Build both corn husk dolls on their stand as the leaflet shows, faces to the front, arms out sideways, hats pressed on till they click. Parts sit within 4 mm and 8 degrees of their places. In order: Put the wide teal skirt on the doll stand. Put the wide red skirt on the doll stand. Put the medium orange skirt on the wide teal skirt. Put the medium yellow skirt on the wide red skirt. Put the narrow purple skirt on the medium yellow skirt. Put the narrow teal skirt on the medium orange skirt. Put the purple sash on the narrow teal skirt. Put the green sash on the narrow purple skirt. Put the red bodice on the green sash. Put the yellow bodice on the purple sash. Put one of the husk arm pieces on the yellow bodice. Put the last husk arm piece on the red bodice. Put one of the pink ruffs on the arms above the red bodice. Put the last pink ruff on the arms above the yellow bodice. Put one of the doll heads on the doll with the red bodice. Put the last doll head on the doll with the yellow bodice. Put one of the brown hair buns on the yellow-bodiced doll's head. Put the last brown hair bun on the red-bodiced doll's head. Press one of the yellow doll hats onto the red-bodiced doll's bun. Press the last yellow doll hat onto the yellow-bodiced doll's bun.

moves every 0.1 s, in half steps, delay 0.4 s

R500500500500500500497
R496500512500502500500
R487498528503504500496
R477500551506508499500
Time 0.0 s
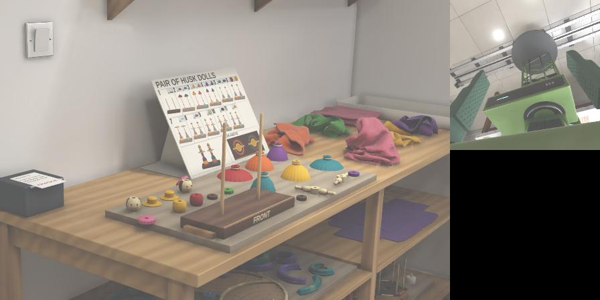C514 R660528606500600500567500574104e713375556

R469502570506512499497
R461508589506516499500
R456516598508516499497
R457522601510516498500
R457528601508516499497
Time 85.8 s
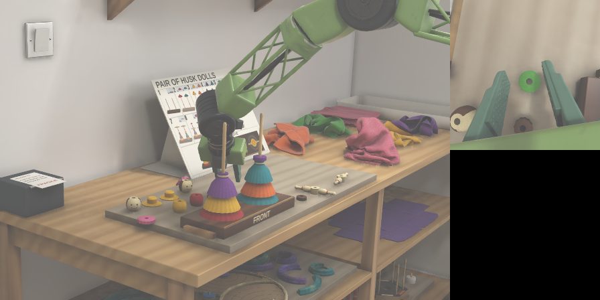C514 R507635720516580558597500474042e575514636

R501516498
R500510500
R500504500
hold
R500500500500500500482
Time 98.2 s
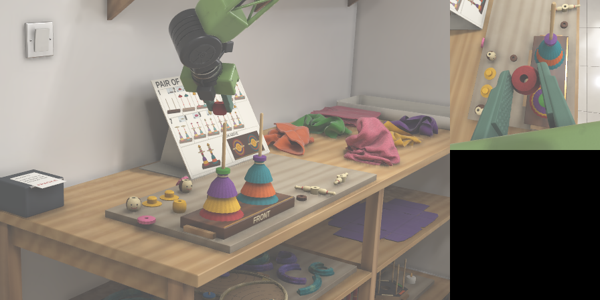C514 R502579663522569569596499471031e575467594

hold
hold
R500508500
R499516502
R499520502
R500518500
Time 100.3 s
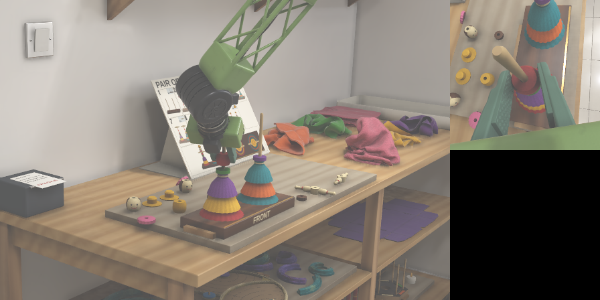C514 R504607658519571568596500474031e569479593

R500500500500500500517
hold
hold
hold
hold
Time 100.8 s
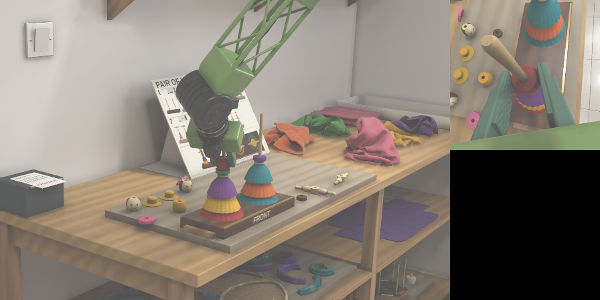C514 R504609658518571568596500474031e568480593

hold
R498488493497502500500
R494476482493504502500
R486470473486508504500
R477474468481510505500
R461480471481510505500
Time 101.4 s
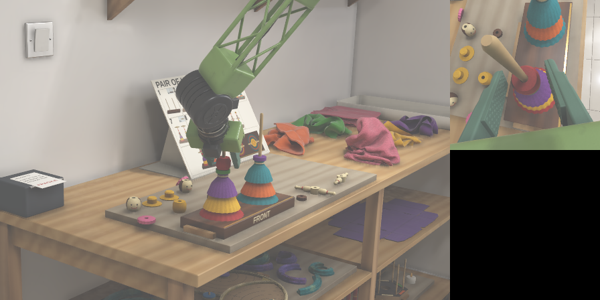C514 R504609658518571568596500474049e568480593

R451486478482508506500
R444500496488504506500
R442512518493498502500
R444524534497494500500
R450532549498492499500
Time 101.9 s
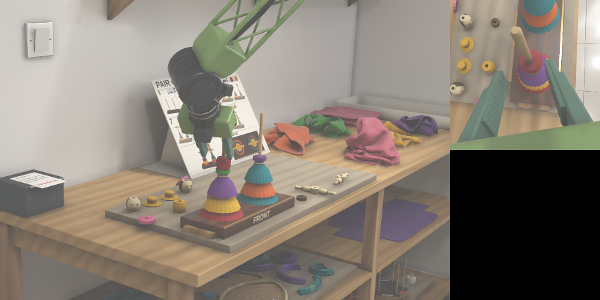C514 R499602652520579557594500467049e570476592

R464546564500492497500
R476562571498494499500
R485572573497494500500
R489574571496494502500
R491570559496496505500
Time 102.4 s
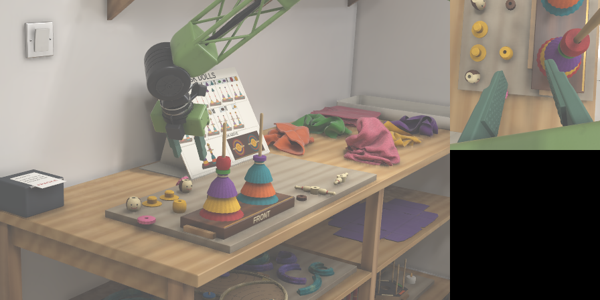C514 R484606657519583552595499468049e565490596

R492564542495496506500
R494550523495498506500
R497536510
R499520502
R500506500
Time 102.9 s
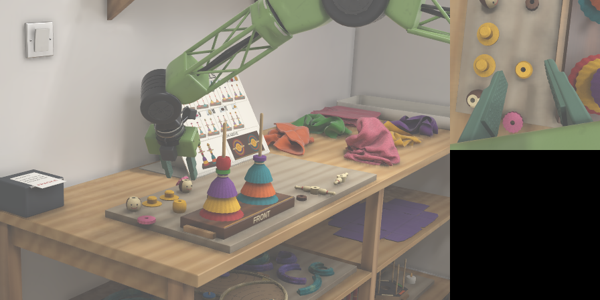C514 R479624675516585550596498473049e563512608

hold
hold
R500516500
R500532500
R500542500
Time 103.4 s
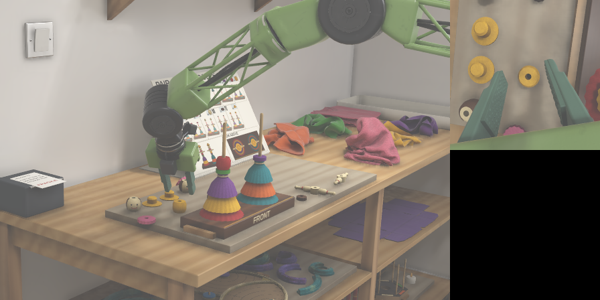C514 R478632678514587548596500474049e562518611

R500536500
R500528500
R500522500
R500514500
R500506500
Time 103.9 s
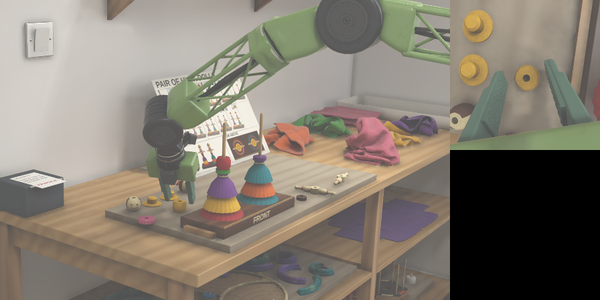C514 R478638678514587548596500474049e562522611

hold
R500500500499500502476
hold
hold
hold
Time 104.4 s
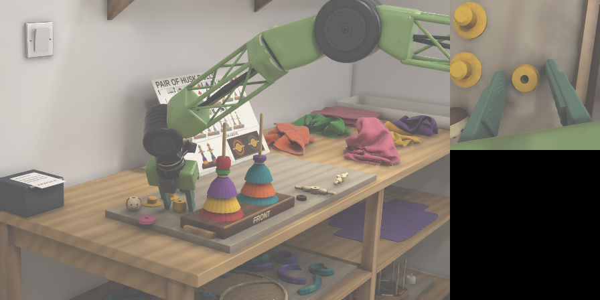C514 R478643678513587548596500474049e561527612

hold
hold
hold
hold
R500482500
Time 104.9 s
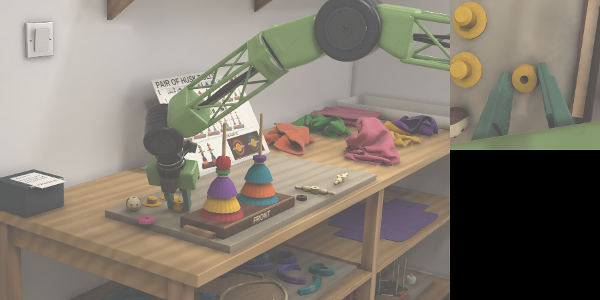C514 R478642678513587548596500474031e561526612

R502460501
R509432505498500499500
R517418508497500497500
R527404514495500496500
R537400517497498495500
R547400518
R554402513497498497500
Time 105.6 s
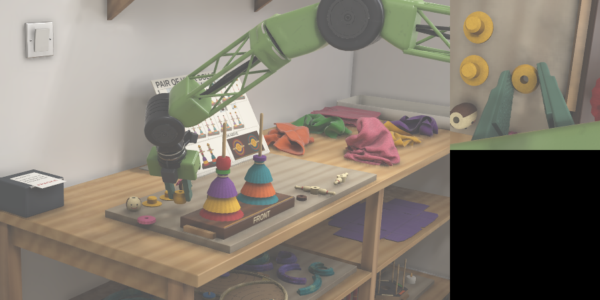C514 R479635678513587548597500474030e562519612

R559404509498496499500
R563410507498494499500
R567412503500492500500
R572416504500492500500
R579424504502492501500
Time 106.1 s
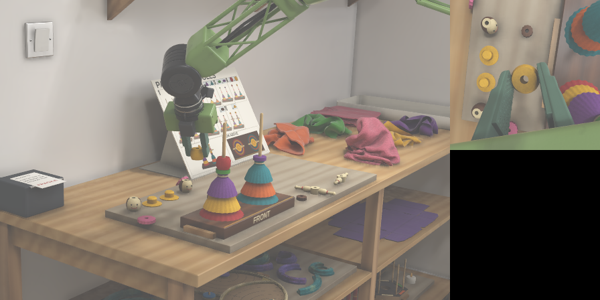C514 R488611682514588546597497475030e571492614

R581436509502492501500
R578456514502492501500
R569476520502492501500
R549498516502492501500
R530508511500494503500
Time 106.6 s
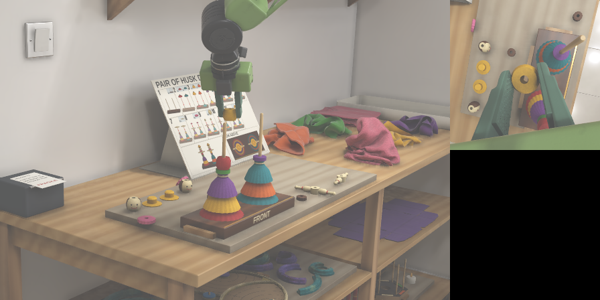C514 R508586684510588547599498483030e586462614

R512510504
hold
R500500500
hold
R500502500
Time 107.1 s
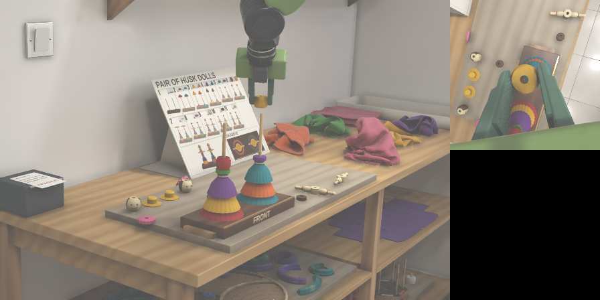C514 R524580688505587549600500490030e597448616

R500508500
R500514500
R500518500
R500520500
R500524500
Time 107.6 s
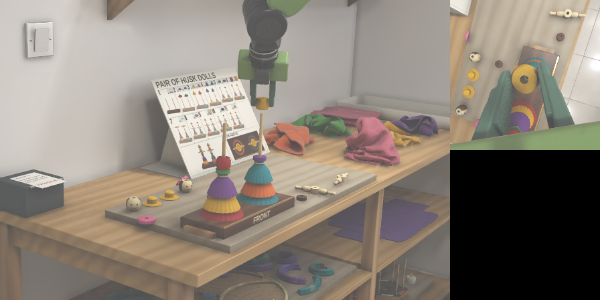C514 R524581688504587549600500490030e597448616

R500530500
R500538500
R500546500
R500556500
R498560499
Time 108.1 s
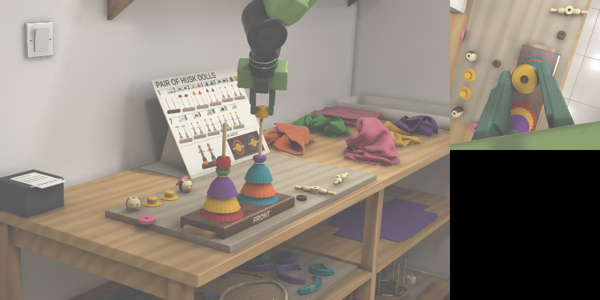C514 R524587688504587549600500490030e595451617

R498554499
R500548500
R500538500
R500530500
R500522500
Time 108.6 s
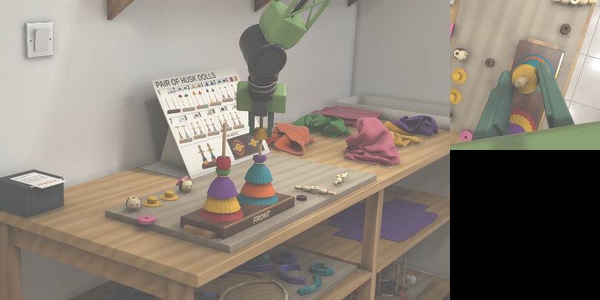C514 R524601688504587549600500490030e591459620

R500512500
R500504500
hold
hold
R500500500501500498518
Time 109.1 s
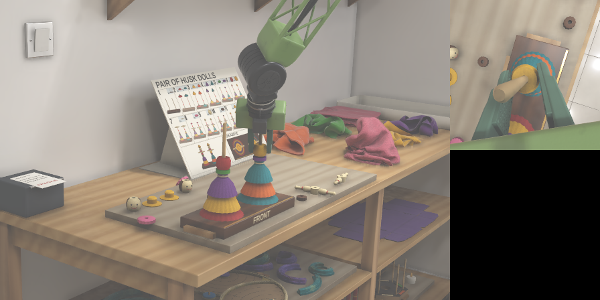C514 R524609688504587549600500490030e587466621

hold
hold
hold
hold
hold
hold
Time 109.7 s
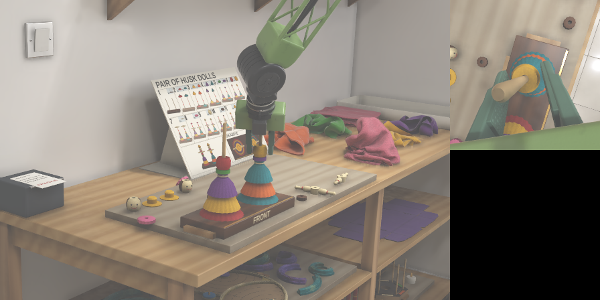C514 R524609688505587549600500491045e587466621

hold
R500486497499502502500
R501470496496506502500
R504456511493510502500
R509454533492514501500
R518458558490516502500
R527464571489514504500
R541478577488512506500
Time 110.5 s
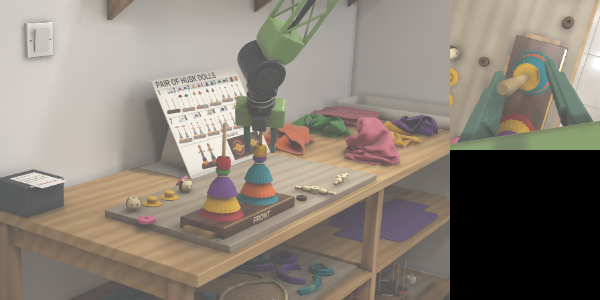C514 R524606687505587548599500488049e588464621

R552492578488512506486
R564506577489510504500
R569518574491508505500
R573530569491508505500
R575536566492506504500
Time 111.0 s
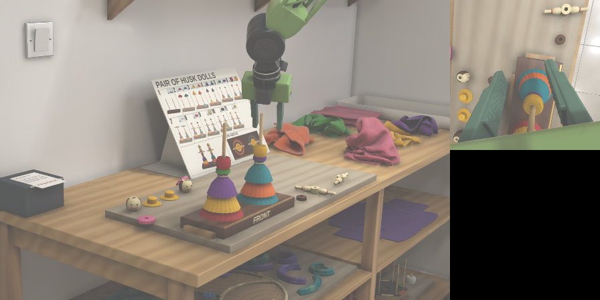C514 R530596702508592539597502476049e596460631

R574542565493506502500
R573546562493506502500
R571550562493506502500
R571552562494506501500
R570554559494504501500
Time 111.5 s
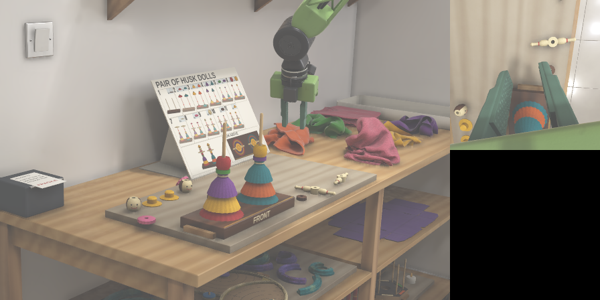C514 R549602722507595530595503468035e608462648

R569558558494504501500
R569558558494506501500
R565560553493506499500
R553560543493504502500
R539558531494504501500
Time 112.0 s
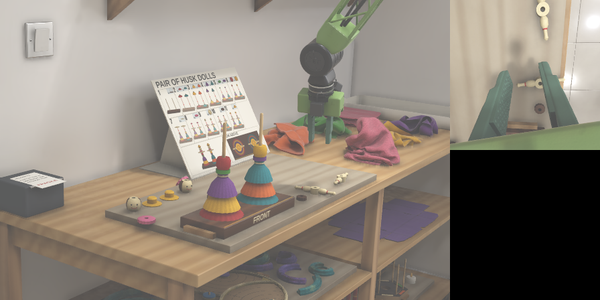C514 R568615738507597523593502463035e617471664

R523546519497504500500
R509536508497502500500
R503516503
hold
hold
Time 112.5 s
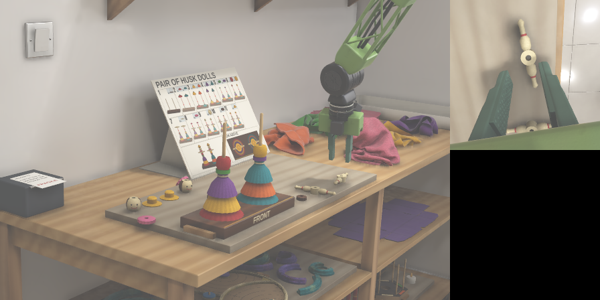C514 R583631751507598517591500459035e625484678

hold
R500520500
R500536500
R500540500
R500528500
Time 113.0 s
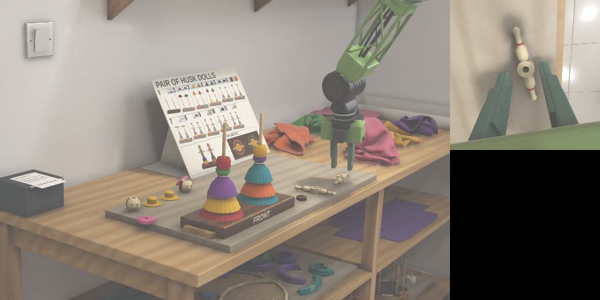C514 R585636752507598516591500458035e625488680

R500518500
R498512499
R498504499
R500500500
R500500500500502500480
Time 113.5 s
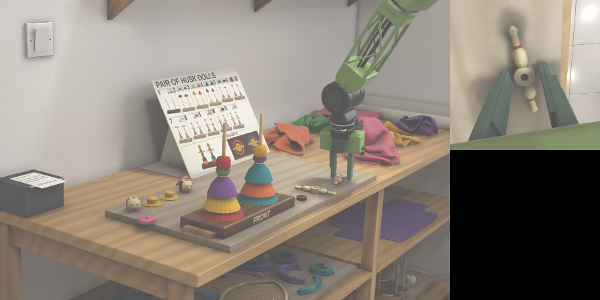C514 R585643752508598516591500458035e624493681

R500500500
hold
hold
hold
hold
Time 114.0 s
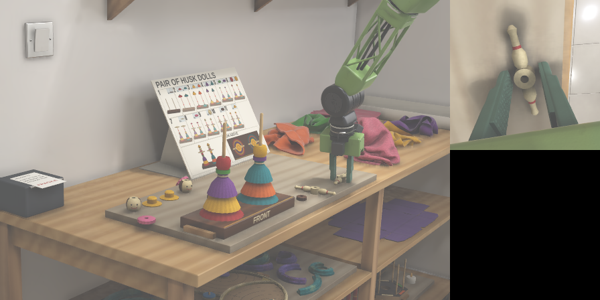C514 R585645752508598516590500457030e624494682

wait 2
R500482500
R497462497499502502500
R489440486499504502500
R477432474499504502500
R463422460499506502500
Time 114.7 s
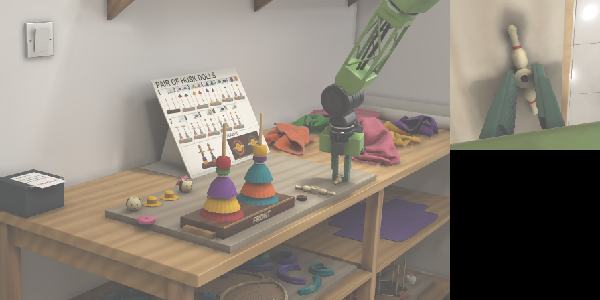C514 R584645752508598516590500457021e624494682

R455422451497508500500
R449424446497506500500
R444428442496506502500
R445428440497506503500
R444430439497506503500
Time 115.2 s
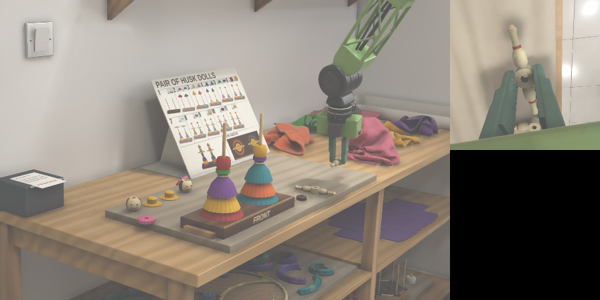C514 R581631748507599515589501455021e623481675

R444432439
R443434436497504500500
R442432438497506500500
R442434438499506502500
R441436437499504502500
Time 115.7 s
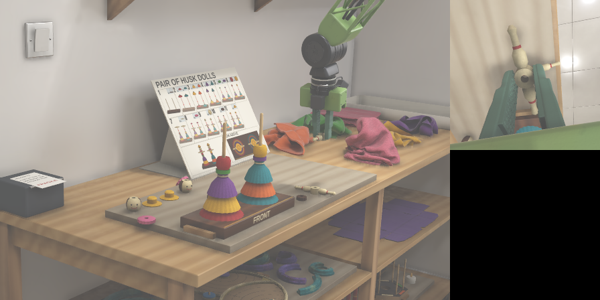C514 R565609731505599513586502449021e618466662

R440440434499504502500
R439444433
R438454430498502499500
R434466426500502497500
R431480426501502498500
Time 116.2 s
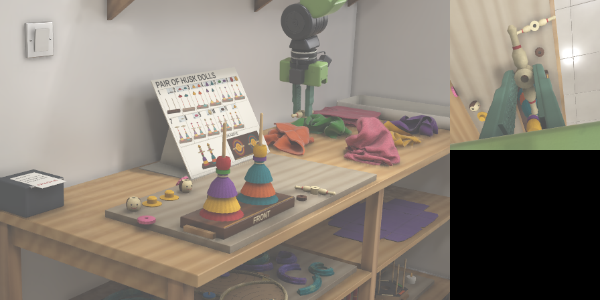C514 R550591714505599511584502445021e613455647

R439494433503502497500
R452506445504502495500
R466514462504502495500
R480516476504500495500
R492512491
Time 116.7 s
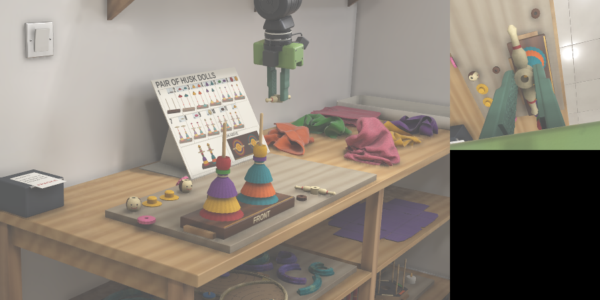C514 R532580695506599511582501443021e605451633

hold
hold
hold
R500508500
R500516500
